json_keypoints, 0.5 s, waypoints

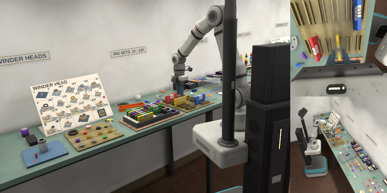R 448 134 83, 0 1 -100, -95 -30 0, 21. Base. Camera -875 728 509, 93 -25 -28, -29 -95 -8
{"arm": {"points": [448.4, 133.3, 203.3, 467.7, 140.4, 83.3, 428.7, 128.1, 83.3]}, "base": [0.0, 0.0, 0.000]}

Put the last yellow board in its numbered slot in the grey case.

{"arm": {"points": [449.0, 133.1, 168.9, 468.6, 139.6, 48.9, 429.6, 127.3, 48.9]}}
